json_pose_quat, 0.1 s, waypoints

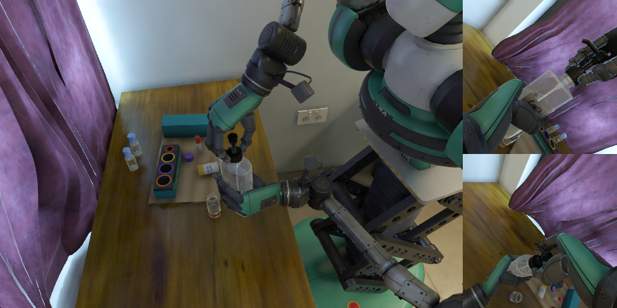R 449 -9 1056, 1 -1 -100, 99 13 1, 22, tips 13 26 124, 25 64 126, 6 63 125, -10 43 56, -22 41 51. L 475 -37 950, 59 -81 1, -81 -59 -1, 13, tips 15 -22 123, 25 -56 127, 5 -43 124, -12 -47 121, -29 -57 110. Base. Camera 548 429 1508, -15 -68 -72, -96 27 -6
{"right": {"position": [0.449, -0.009, 1.056], "rotation": [0.007, 0.661, 0.751, 0.000], "gripper": 0.022, "thumb": [0.013, 0.026, 0.124], "index": [0.025, 0.064, 0.126], "middle": [0.006, 0.063, 0.125], "ring": [-0.010, 0.043, 0.056], "little": [-0.022, 0.041, 0.051]}, "left": {"position": [0.475, -0.037, 0.950], "rotation": [0.321, 0.624, -0.323, 0.635], "gripper": 0.013, "thumb": [0.015, -0.022, 0.123], "index": [0.025, -0.056, 0.127], "middle": [0.005, -0.043, 0.124], "ring": [-0.012, -0.047, 0.121], "little": [-0.029, -0.057, 0.110]}, "base": [0.000, 0.000, 0.000]}

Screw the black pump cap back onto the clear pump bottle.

{"right": {"position": [0.449, -0.006, 1.058], "rotation": [0.006, 0.685, 0.728, -0.003], "gripper": 0.007, "thumb": [0.021, 0.057, 0.112], "index": [0.021, 0.046, 0.120], "middle": [0.006, 0.050, 0.119], "little": [-0.021, 0.041, 0.051]}, "left": {"position": [0.474, -0.037, 0.950], "rotation": [0.317, 0.626, -0.318, 0.638], "gripper": 0.000, "thumb": [0.015, -0.052, 0.115], "index": [0.019, -0.036, 0.119], "middle": [0.005, -0.042, 0.123], "ring": [-0.012, -0.045, 0.120], "little": [-0.028, -0.053, 0.109]}}
